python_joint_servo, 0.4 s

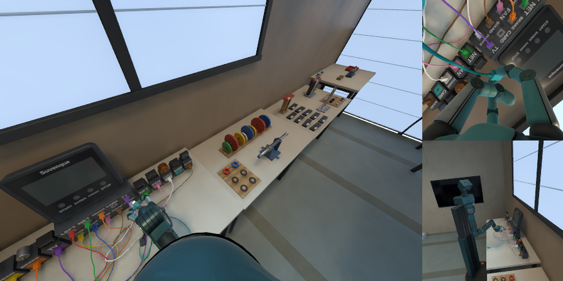R joints -39 -5 129 0 -101 -12, 389 276 191, 60 66 -46, 24 40 89, 25, tips 0 30 106, 14 8 149, -14 8 150. Torso joints 831. Base. Head -8 45. Camera 109 -12 848, 70 -10 -71, -14 -99 0
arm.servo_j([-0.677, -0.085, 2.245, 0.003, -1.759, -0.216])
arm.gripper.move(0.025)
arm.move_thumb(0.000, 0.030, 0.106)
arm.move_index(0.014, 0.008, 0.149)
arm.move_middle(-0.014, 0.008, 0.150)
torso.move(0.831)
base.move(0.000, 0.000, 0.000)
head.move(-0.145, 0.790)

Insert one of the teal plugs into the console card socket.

arm.servo_j([-0.861, -0.096, 2.149, -0.075, -1.767, 0.004])
arm.gripper.move(0.010)
arm.move_thumb(0.000, 0.029, 0.106)
arm.move_index(-0.006, -0.004, 0.136)
arm.move_middle(0.005, -0.004, 0.136)
